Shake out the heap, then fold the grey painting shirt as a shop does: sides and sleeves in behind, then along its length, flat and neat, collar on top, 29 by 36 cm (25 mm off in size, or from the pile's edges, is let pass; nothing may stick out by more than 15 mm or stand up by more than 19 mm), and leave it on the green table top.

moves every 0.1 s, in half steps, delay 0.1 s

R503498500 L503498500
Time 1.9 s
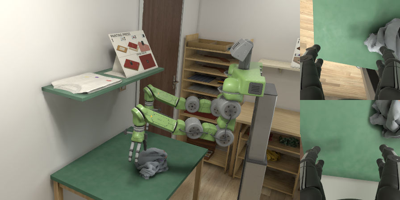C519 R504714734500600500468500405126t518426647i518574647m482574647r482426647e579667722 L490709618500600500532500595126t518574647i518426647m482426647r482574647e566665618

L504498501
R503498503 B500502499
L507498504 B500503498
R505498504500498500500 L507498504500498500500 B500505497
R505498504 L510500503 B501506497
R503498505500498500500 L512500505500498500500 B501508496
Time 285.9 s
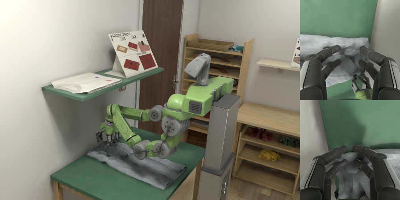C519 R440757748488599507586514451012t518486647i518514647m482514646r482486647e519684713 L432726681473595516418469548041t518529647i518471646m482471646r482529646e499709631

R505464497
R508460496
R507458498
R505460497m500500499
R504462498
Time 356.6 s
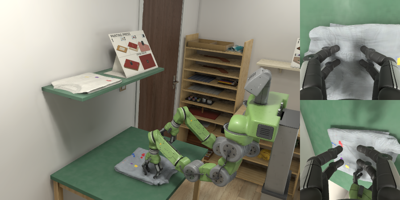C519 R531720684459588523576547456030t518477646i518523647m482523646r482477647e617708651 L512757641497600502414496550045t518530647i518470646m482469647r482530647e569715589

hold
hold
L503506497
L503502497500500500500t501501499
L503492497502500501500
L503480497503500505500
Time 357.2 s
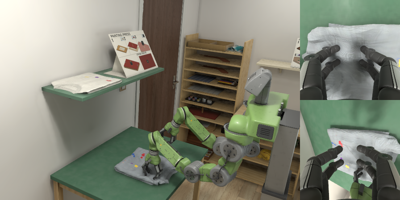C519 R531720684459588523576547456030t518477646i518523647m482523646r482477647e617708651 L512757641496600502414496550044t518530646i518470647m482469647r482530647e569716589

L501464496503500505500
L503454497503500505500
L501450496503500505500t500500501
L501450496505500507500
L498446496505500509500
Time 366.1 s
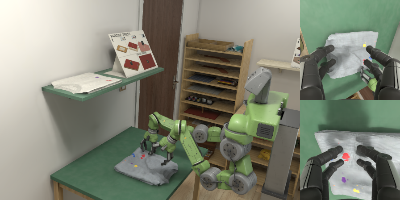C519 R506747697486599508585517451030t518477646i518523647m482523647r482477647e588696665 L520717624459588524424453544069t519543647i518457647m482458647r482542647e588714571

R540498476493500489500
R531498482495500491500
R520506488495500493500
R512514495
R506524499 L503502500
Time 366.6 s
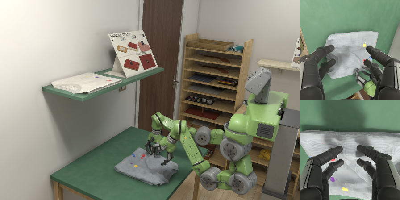C519 R515748692493600503586507450030t518477646i518523647m482523647r482477647e591699663 L520717624459588524424453544069t519543647i518457647m482458647r482542647e588714571

R504532498 L506506499
R504534498 L508512499
R504532498 L511516499
R503526500 L514522502
R504520498m500499499 L517526501
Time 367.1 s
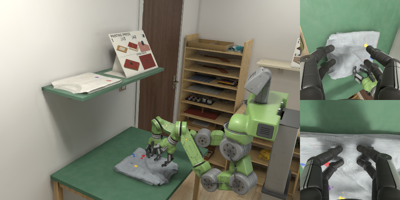C519 R516756691494600503586507450030t518477646i518523647m482523647r482477647e592702663 L522720624459588524424453544070t519543647i518457647m482458647r482542647e590716570

L518532500
Ri500501500 L518536500
R501508498i500502500 L519538503
Ri500503500m500501501 L519540503
R503500500502500501500t501500500m500501501 L520540501
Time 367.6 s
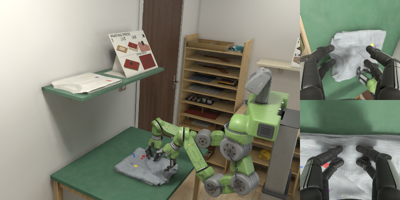C519 R516757691493600503586507450029t518477646i518521646m482522646r482477647e592702663 L526728625459588524424453544070t519543647i518457647m482458647r482543647e594721567

R506488499505500504500m500501501 L520538501
R506474499503500505500m500501501 L520538501
R507462498503500505500i500502501 L518538500
R507452498503500505500 L516534500
R507450498505500507500t499500500i500499500 L516532500
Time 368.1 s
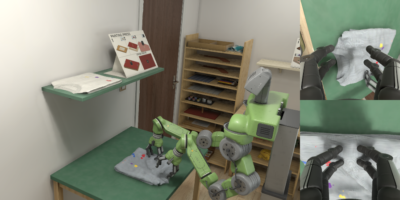C519 R516753691490599505586511450031t519477646i518524646m482524647r482477647e594703662 L531739625459588523424453544070t519543647i518457647m482458647r482543647e599726562

R511452496505500509500i500499500m500499499 L511528499
R515452494507500511500 L508526499
R522450492507500511500 L506524499
R527446489507500511500 L504522501
R533444486507500511500 L503520500
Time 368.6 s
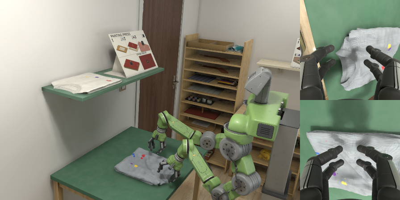C519 R520738690481597511584522451030t518477646i518523647m482523646r482477647e601705659 L533747625459588523424453544070t519543647i518457647m482458647r482543647e602729558

R536444485507500511500 L503520500
R537448487507500511500 L504518498
R536452485507500511500 L503516500
R531458487507500511500 L503516500
R527464489507500511500 L501514498
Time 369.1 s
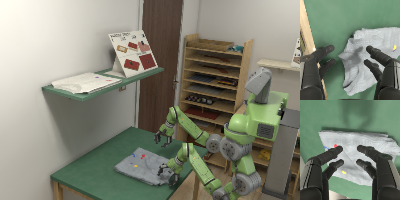C519 R529724687470594517581535453030t518477646i518523647m482523646r482477647e610707655 L534752626459588524424453544070t519543647i518457647m482458647r482543647e603730557

R522474492508500512500 L501510498
R515484494507500511500
R508492496 L503502500
R504496498500500503500
R501500498
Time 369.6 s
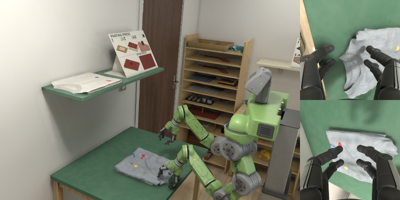C519 R532719686462590522578544455030t518477646i518523647m482523646r482477647e614710653 L534754625459588524424453544070t519543647i518457647m482458647r482543647e604730556

hold
hold
hold
L500498500
R502500501
hold
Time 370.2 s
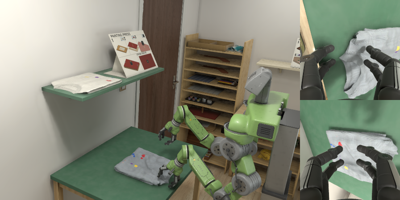C519 R532720686462590522578544455030t518477646i518523647m482523646r482477647e615710653 L533754626459588524424453544070t519543647i518457647m482458647r482543647e604730556

R500498500
hold
hold
L498500499
L497500500
L496502502
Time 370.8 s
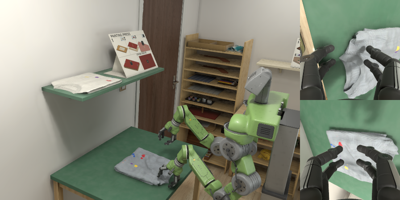C519 R532719686462590522578544455030t518477646i518523647m482523646r482477647e614710653 L533754626459588524424453544070t519543647i518457647m482458647r482543647e604730557

L493502502
L492500504
L492498504
L491498505
L491498505
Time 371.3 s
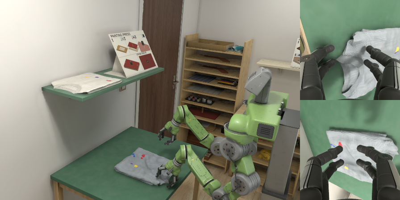C519 R532720686462590522578544455030t518477646i518523647m482523646r482477647e614710653 L531755627459588523424453544070t519543647i518457647m482458647r482543647e602730558

L491498505
L492500506
L492500506
L493498505
L495498503
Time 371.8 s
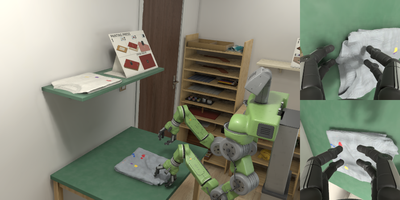C519 R532720686462590522578544455030t518477646i518523647m482523646r482477647e614710653 L528755628459588524424453544070t519543647i518457647m482457647r482543647e600730561

hold
L500498500
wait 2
L504498498
L507496495
L511494493
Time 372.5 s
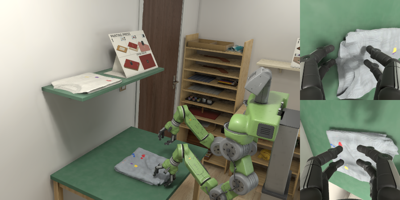C519 R532720686462590522578544455030t518477646i518523647m482523646r482477647e614710653 L528755629459588524424453544070t519543647i518457647m482457647r482543647e600730561

L514494493
L515492492
L515492492
L512494492
L509496495
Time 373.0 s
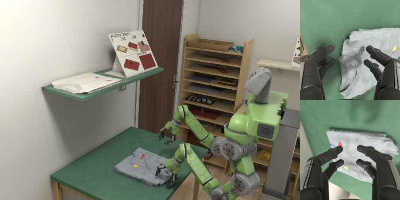C519 R532720686462590522578544455030t518477646i518523647m482523646r482477647e614710653 L530753627459588524424453544070t519543647i518457647m482457647r482543647e602730559

hold
hold
hold
R504502498t500494500i500506500m500506500r500494500 L501494498
R507506495t500488500i500511500m500512500r500488500 L500488497
R509510492502500501500t500484500i500516500m500516500r500484500 L497480497
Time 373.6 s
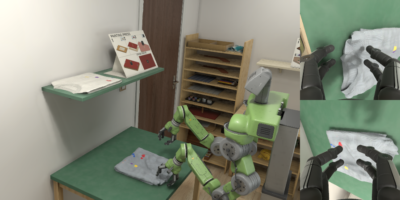C519 R532720686462590522578544455037t518474646i518526647m482525646r482474647e615711653 L531752626459588524424453544070t519543647i518457647m482457647r482543647e602730558

R510514488t500486500i500515500m500515500r500485500 L494474498
R513522485 L493472499
R514526483 L493472499
R518530481502500501500 L492478501
R519532480 L490484502
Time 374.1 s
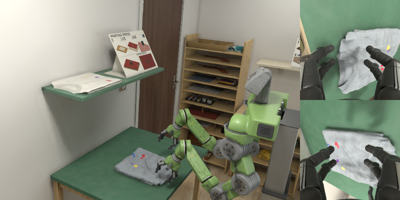C519 R535725683461589522577545455069t518458647i518542647m482542646r482458647e619714651 L530746626459588524424453544070t519543647i518457647m482457647r482543647e600728561

R519534480 L486492504
R517534480 L482496506
R517536480502500501500 L474498509
R517536483 L467500512
R516536484 L464500512
